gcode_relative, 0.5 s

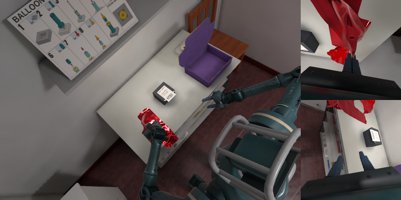R 389 -263 98, 63 45 -63, 71 0 71, 50. L 556 107 140, 61 0 -79, 4 100 3, 2. Base. Camera 140 194 1247, 43 -19 -88, -70 -68 -20

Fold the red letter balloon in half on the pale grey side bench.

T2 G91 G1 X1.2 Y38.2 Z11.5 A-18.0 B0.2 C0.0 S0.0
